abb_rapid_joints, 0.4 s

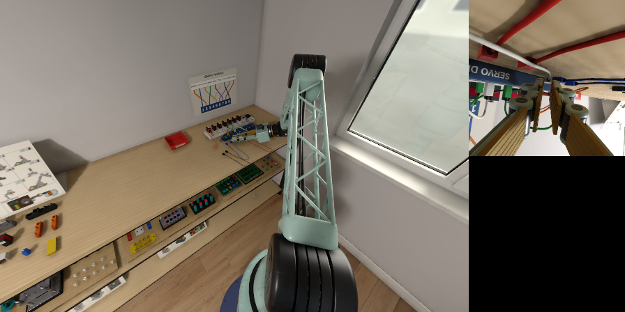R joints 49 67 87 78 73 26, 818 -430 30, 67 66 -34, -70 72 0, 11. Torso joints 166. Base. Camera 47 160 751, 59 -44 -68, -60 -80 0
MoveAbsJ [49.3,67.4,87.3,78.1,73.5,26.5], vmax, fine, tool0;
g_MoveTo 10.7;
Set_torso [166.1];
Set_base [0.0,0.0,0.0];

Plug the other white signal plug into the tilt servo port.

MoveAbsJ [48.2,62.1,83.7,69.8,72.5,25.7], vmax, fine, tool0;
g_MoveTo 0.0;
Set_base [0.1,-0.2,0.0];
